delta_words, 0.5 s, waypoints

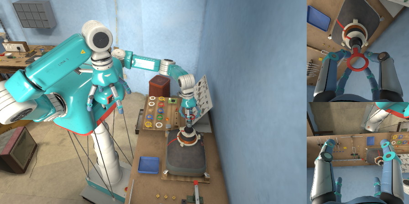R -150 388 492, 0 100 0, 80 -1 60, 126, tips 0 -73 123, 72 0 123, 0 72 123, -72 0 123. L 196 714 746, 18 97 -15, 29 10 95, 46, tips 0 29 123, 30 0 123, 0 -31 123, -30 0 123. Base. Camera 1806, -1 63 77, 100 1 0

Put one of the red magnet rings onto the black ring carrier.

R right 0 L right 1 down 44 near 2 tipaway 0 close 15t500493498i491500497m500511497r509500497
